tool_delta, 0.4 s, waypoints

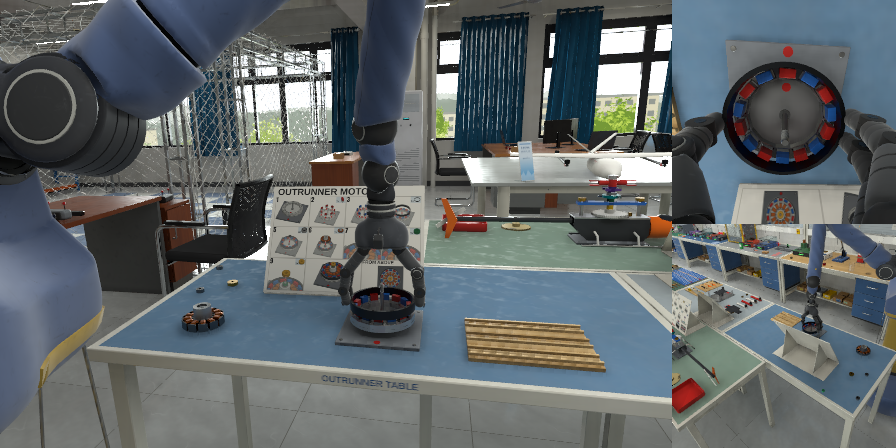R 86 375 906, 0 100 0, -97 0 24, 133, tips 0 -79 177, 15 76 178, -15 77 179. Base. Camera 441, -1 23 97, 100 4 0

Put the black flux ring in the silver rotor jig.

R500500509499500500485t500514502i500487502m500489502 B500500500
